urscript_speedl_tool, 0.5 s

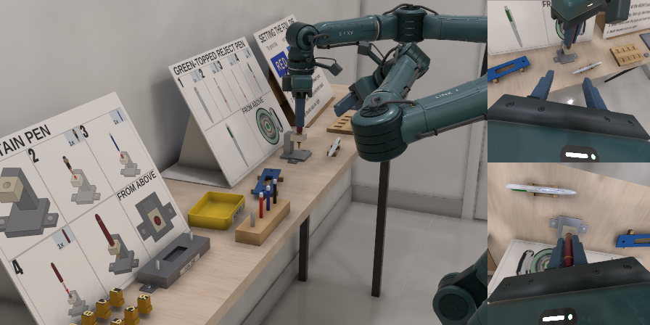R 137 483 1639, 0 100 0, 0 0 -100, 15. L 241 419 1519, -48 64 60, 78 0 62, 56. Camera 579, 0 34 94, 100 0 0

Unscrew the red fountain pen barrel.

speedl(in_tool([0.000, 0.000, -0.001, -0.01, 0.00, -2.24]), a=5) # right
rq_move(224) # right
speedl(in_tool([0.000, 0.000, 0.000, 0.00, 0.00, 0.00]), a=5) # left
rq_move(126) # left
